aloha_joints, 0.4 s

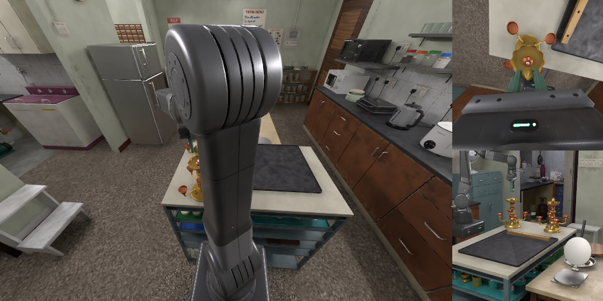R joints -35 13 89 0 78 -165, 416 169 291, 0 -1 -100, 34 -94 1, 25. Torso joints 505. Base. Camera -83 7 679, 79 6 -61, 7 -100 0
[-0.613, 0.219, 1.553, -0.007, 1.368, -2.872, 0.22, 0.505, 0.000, 0.000, 0.000]

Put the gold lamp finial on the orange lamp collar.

[-0.610, 0.233, 1.569, -0.003, 1.347, -2.876, 0.01, 0.505, 0.000, 0.000, 0.000]
